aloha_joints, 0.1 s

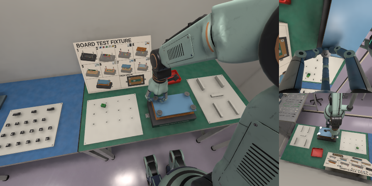R joints -9 5 122 -3 43 -152, 357 60 117, -1 0 -100, -96 29 1, 21, tips 0 -18 145, 16 9 145, -16 10 146. Torso joints 165. Base. Head -10 56. Camera 50 198 643, 55 -10 -83, -17 -98 0
[-0.162, 0.094, 2.122, -0.049, 0.742, -2.649, 0.15, 0.000, -0.018, 0.145, 0.016, 0.009, 0.145, -0.016, 0.010, 0.146, 0.165, 0.000, 0.000, 0.000, -0.175, 0.976]

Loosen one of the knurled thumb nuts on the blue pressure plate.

[-0.163, 0.092, 2.121, -0.049, 0.745, -2.640, 0.05, 0.000, -0.014, 0.144, 0.011, 0.006, 0.143, -0.011, 0.007, 0.144, 0.165, 0.000, 0.000, 0.000, -0.174, 0.976]
